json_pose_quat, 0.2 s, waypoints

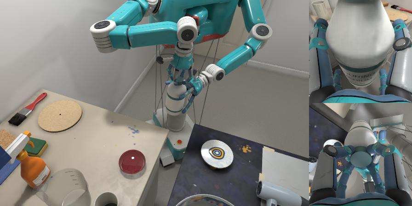R 396 -276 227, -1 -2 -100, -60 80 -1, 34, tips 0 -23 122, 24 0 122, 0 24 123, -24 0 123. L 394 -277 126, 10 -96 -27, -68 -27 68, 126, tips 0 74 123, 75 0 123, 0 -73 124, -72 0 123. Camera 953 -634 760, -64 29 -72, 40 92 2
{"right": {"position": [0.396, -0.276, 0.227], "rotation": [0.010, 0.314, -0.949, 0.008], "gripper": 0.034, "thumb": [0.000, -0.023, 0.122], "index": [0.024, 0.000, 0.122], "middle": [0.000, 0.024, 0.123], "ring": [-0.024, 0.000, 0.123]}, "left": {"position": [0.394, -0.277, 0.126], "rotation": [0.544, 0.753, -0.265, 0.260], "gripper": 0.126, "thumb": [0.000, 0.074, 0.123], "index": [0.075, 0.000, 0.123], "middle": [0.000, -0.073, 0.124], "ring": [-0.072, 0.000, 0.123]}}

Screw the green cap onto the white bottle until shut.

{"right": {"position": [0.396, -0.276, 0.229], "rotation": [0.009, 0.314, -0.949, 0.009], "gripper": 0.019, "thumb": [0.000, -0.001, 0.111], "index": [-0.005, -0.001, 0.105], "middle": [-0.002, -0.007, 0.105], "ring": [0.006, -0.001, 0.106]}, "left": {"rotation": [0.543, 0.753, -0.265, 0.260], "thumb": [0.000, 0.072, 0.123], "index": [0.073, 0.000, 0.123], "middle": [0.000, -0.072, 0.124], "ring": [-0.073, 0.000, 0.123]}}
